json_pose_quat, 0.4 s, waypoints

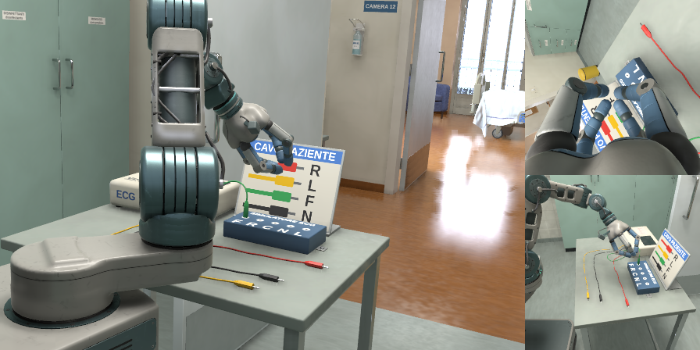R 645 41 1001, 58 -39 -72, 1 88 -47, 18, tips 0 -21 155, 17 0 154, 0 16 154, -16 0 153. Camera -436 -691 1270, 79 57 -22, 59 -81 5
{"arm": {"position": [0.645, 0.041, 1.001], "rotation": [0.295, -0.070, 0.924, -0.231], "gripper": 0.018, "thumb": [0.000, -0.021, 0.155], "index": [0.017, 0.000, 0.154], "middle": [0.000, 0.016, 0.154], "ring": [-0.016, 0.000, 0.153]}}

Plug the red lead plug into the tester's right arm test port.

{"arm": {"position": [0.636, -0.002, 0.990], "rotation": [0.157, -0.222, 0.885, -0.377], "gripper": 0.026, "thumb": [0.000, -0.024, 0.157], "index": [0.024, 0.000, 0.158], "middle": [0.000, 0.023, 0.158], "ring": [-0.024, 0.000, 0.158]}}
